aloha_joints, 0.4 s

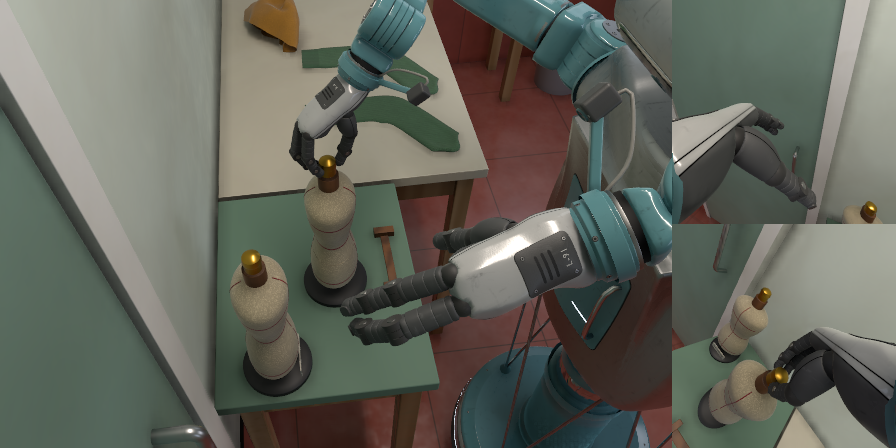R joints 117 50 -88 118 78 -77 55, 497 -166 320, 0 0 -100, 96 27 0, 20, tips 15 29 124, 24 63 125, 6 64 125. L joints 18 141 32 124 94 -49 122, 463 202 558, 59 -46 -67, -74 -64 -21, 96, tips 15 12 123, 21 -106 124, 4 -106 125. Torso joints 277. Base. Camera 535 466 967, -4 -62 -78, -99 12 -4
[0.317, 2.458, 0.565, 2.167, 1.643, -0.859, 2.137, 1.00, 0.015, 0.012, 0.123, 0.021, -0.106, 0.124, 0.004, -0.106, 0.125, 2.047, 0.878, -1.540, 2.060, 1.361, -1.336, 0.963, 0.20, 0.015, 0.029, 0.124, 0.024, 0.063, 0.125, 0.006, 0.064, 0.125, 0.277, 0.000, 0.000, 0.000]

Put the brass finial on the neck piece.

[0.316, 2.458, 0.565, 2.167, 1.643, -0.859, 2.137, 1.00, 0.015, 0.012, 0.123, 0.021, -0.106, 0.124, 0.004, -0.106, 0.125, 2.090, 0.672, -1.587, 2.021, 1.277, -1.716, 1.650, 0.05, 0.016, 0.043, 0.120, 0.022, 0.056, 0.123, 0.006, 0.057, 0.122, 0.277, 0.000, 0.000, 0.000]
